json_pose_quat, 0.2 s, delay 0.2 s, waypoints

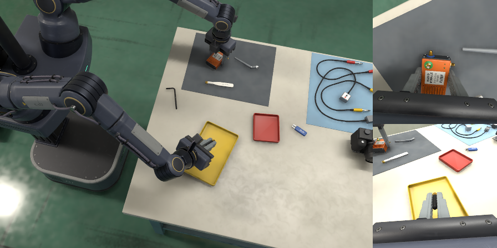R 709 -137 69, 45 70 -56, 87 -49 8, 8. L 661 251 20, 1 0 -100, 90 -43 1, 49. Camera 714 -572 1133, -9 41 -91, 97 24 1
{"right": {"position": [0.709, -0.137, 0.069], "rotation": [0.204, -0.753, -0.462, -0.421], "gripper": 0.008}, "left": {"position": [0.661, 0.251, 0.020], "rotation": [0.003, 0.846, 0.534, 0.002], "gripper": 0.049}}

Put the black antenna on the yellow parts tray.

{"right": {"position": [0.713, -0.141, 0.067], "rotation": [0.220, -0.780, -0.420, -0.408], "gripper": 0.000}, "left": {"position": [0.660, 0.252, 0.017], "rotation": [0.003, 0.848, 0.530, 0.002], "gripper": 0.039}}
